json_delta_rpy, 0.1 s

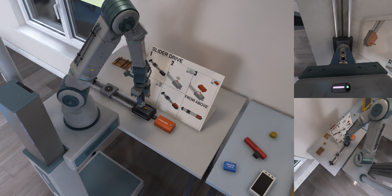R 338 -129 77, 0 0 -100, 100 6 0, 20. Base. Camera -325 -625 960, 57 39 -72, 57 -82 0

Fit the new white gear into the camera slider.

{"arm": {"position": {"x": 0.0, "y": -0.1, "z": -2.2}, "grip": 0.00}}
